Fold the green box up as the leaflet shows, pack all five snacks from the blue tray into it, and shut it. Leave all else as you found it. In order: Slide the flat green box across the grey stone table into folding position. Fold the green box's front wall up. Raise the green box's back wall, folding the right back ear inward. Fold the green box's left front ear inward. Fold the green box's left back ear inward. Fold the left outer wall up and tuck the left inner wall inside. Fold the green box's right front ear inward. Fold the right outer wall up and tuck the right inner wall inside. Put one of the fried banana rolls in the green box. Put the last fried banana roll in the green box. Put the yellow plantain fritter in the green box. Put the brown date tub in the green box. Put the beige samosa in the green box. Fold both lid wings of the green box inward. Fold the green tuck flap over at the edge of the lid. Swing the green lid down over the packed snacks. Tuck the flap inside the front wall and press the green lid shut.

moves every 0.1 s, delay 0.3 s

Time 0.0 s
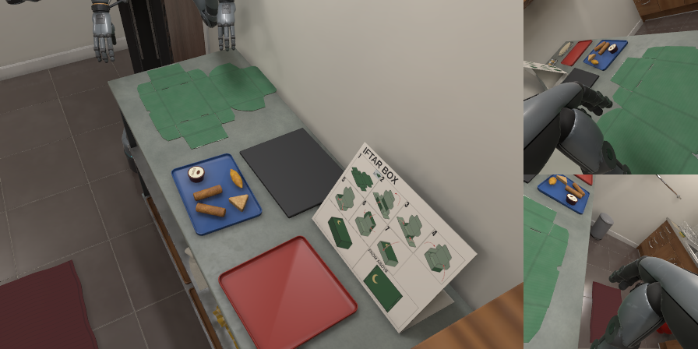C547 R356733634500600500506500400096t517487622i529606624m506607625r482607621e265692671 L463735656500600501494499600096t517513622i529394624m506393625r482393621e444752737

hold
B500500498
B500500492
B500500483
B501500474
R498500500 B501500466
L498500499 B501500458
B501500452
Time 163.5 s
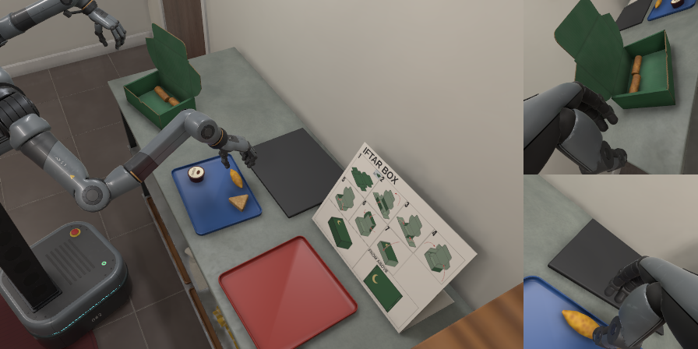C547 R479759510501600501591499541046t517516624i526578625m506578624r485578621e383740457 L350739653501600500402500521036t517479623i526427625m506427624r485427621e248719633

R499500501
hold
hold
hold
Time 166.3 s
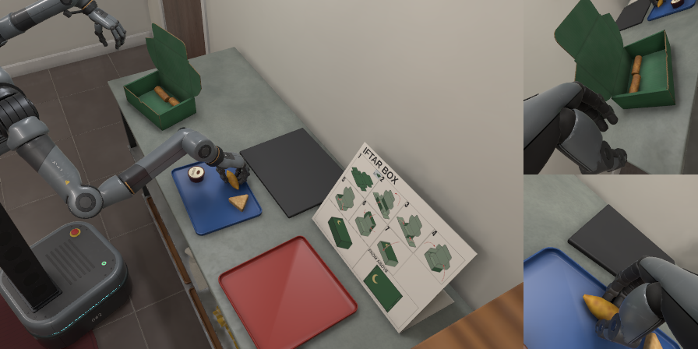C547 R475777509500600500590499543025t517526623i525566625m506567624r486564621e376745455 L350739653500600500402500521036t517479623i526427625m506427624r485427621e248719633

hold
R500485500
R499468501
R496456505500498500500
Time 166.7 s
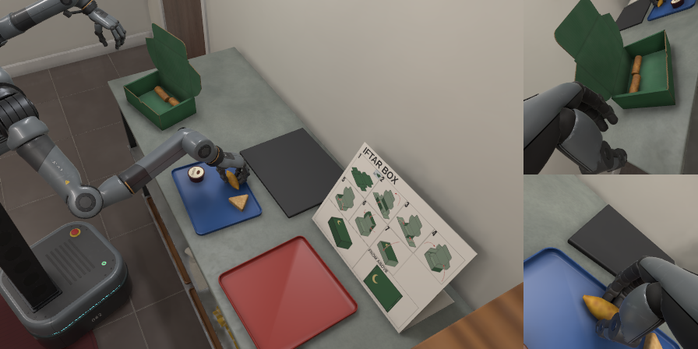C547 R475777509501600500590499543024t517525624i525566625m506566625r486564621e376745455 L350739653501600500402500521036t517479623i526427625m506427624r485427621e248719633

R491453511500495500500
R482466524500489500500
R473483536500484501500
R468492542500481501500
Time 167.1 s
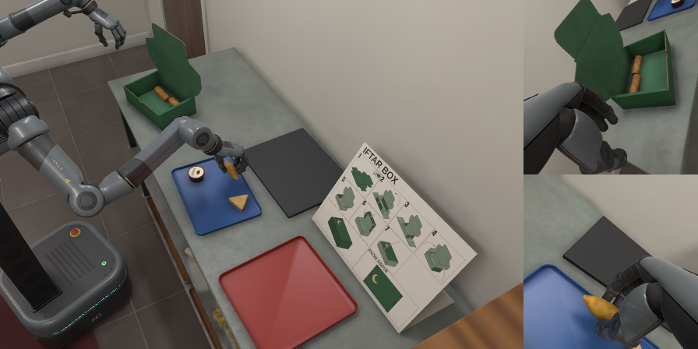C547 R473760511501600500588499547024t517525624i525566625m506566625r486564621e380741454 L350739653500600500402500521036t517479623i526427625m506427624r485427621e248719633

R467494542500481500500
R467495542500481501500
R467496542500481501500
R467495542500481500500
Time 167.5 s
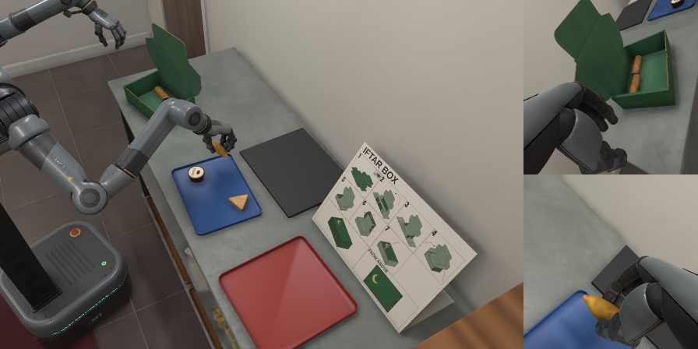C547 R460754528501600500573499568024t517525624i525566625m506566625r486564621e381741456 L351739653500600500402500521036t517479623i526427625m506427624r485427621e248719633

R467496542501481501500
R468495542501481501500
R468495541500482500500
R468495541500482500500
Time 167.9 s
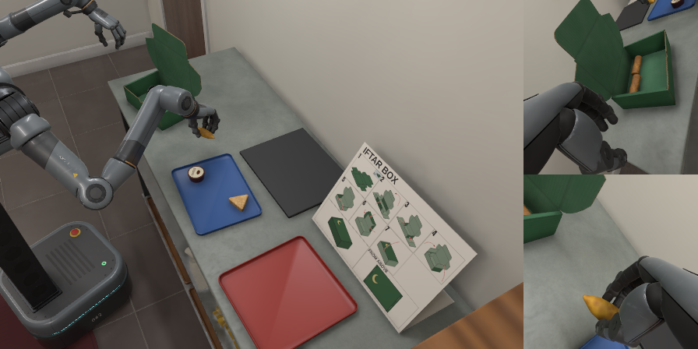C547 R446753546500600500551500586024t517525624i525566625m506566625r486564621e384741461 L350739653500600500402500521036t517479623i526427625m506427624r485427621e248719633

R467495542501481501500
R467495542501481501500
R467496542500482501500
R466499542500484500500
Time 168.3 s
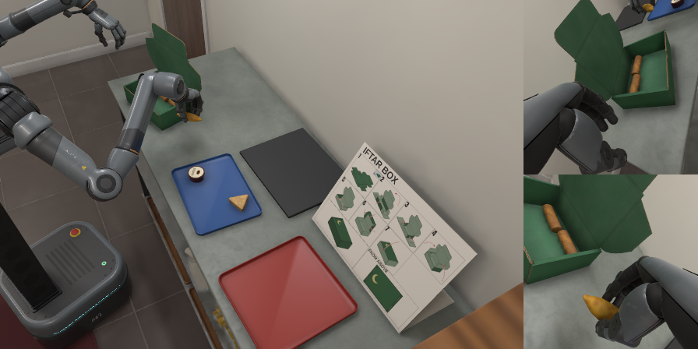C547 R432750564500600500525500597024t517525624i525566625m506566625r486564621e388740469 L350739653500600500402500521036t517479623i526427625m506427624r485427621e248719633

R463501542501485500500
R463502540501486500500
R463503540501487501500
R464503541501487501500
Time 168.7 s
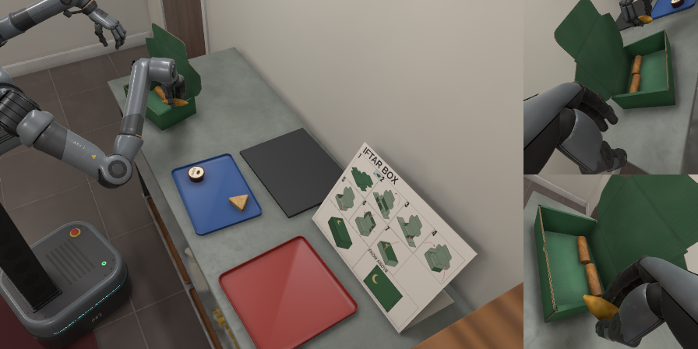C547 R416750583500600500500500600024t517525624i525566625m506566625r486564621e392740482 L350739653500600500402500521036t517479623i526427625m506427624r485427621e248719633

R465506539500487500500
R472521530500490500500
R481537520501494500500
R491547509501497500500
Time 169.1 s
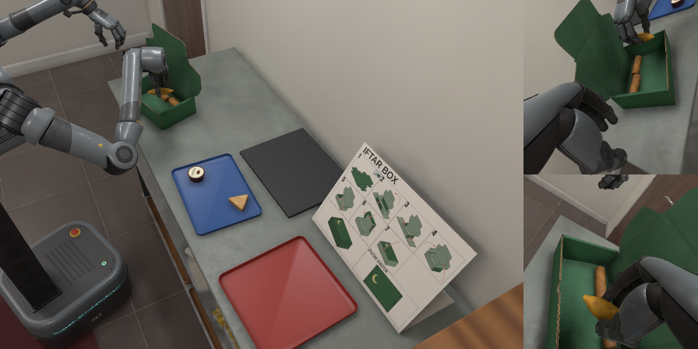C547 R400752600500600500480500598024t517525624i525566625m506566625r486564621e392739496 L350739653500600500402500521036t517479623i526427625m506427624r485427621e248719633

R498549501
R500540499
R500528499
R500513499
